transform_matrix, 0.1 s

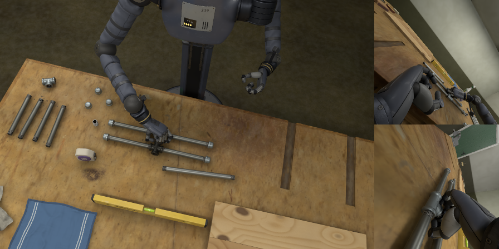R 492 -80 6, 48 6 -88, -5 100 4, 25, tips 17 19 107, 16 75 107, 7 44 68, -10 41 59, -21 39 54. L 207 238 140, 46 -89 0, -89 -46 0, 11, tips 17 -29 106, 18 -65 107, 6 -44 74, -10 -40 66, -21 -39 60. Camera 1045 77 1324, -45 -3 -89, -17 98 5
right matrix: -0.876 -0.054 0.479 0.492 -0.026 0.998 0.064 -0.080 -0.481 0.044 -0.876 0.006; gripper: 0.025; thumb: 0.017 0.019 0.107; index: 0.016 0.075 0.107; middle: 0.007 0.044 0.068; ring: -0.010 0.041 0.059; little: -0.021 0.039 0.054
left matrix: 0.003 -0.890 0.455 0.207 0.003 -0.455 -0.890 0.238 1.000 0.004 0.001 0.140; gripper: 0.011; thumb: 0.017 -0.029 0.106; index: 0.018 -0.065 0.107; middle: 0.006 -0.044 0.074; ring: -0.010 -0.040 0.066; little: -0.021 -0.039 0.060

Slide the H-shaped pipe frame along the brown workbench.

right matrix: -0.876 -0.053 0.480 0.491 -0.025 0.998 0.064 -0.080 -0.482 0.044 -0.875 0.007; gripper: 0.029; thumb: 0.016 0.017 0.106; index: 0.016 0.077 0.107; middle: 0.007 0.044 0.073; ring: -0.010 0.040 0.064; little: -0.021 0.039 0.055
left matrix: 0.004 -0.891 0.455 0.207 0.003 -0.455 -0.891 0.238 1.000 0.004 0.001 0.140; thumb: 0.017 -0.028 0.107; middle: 0.006 -0.044 0.075; little: -0.022 -0.039 0.060
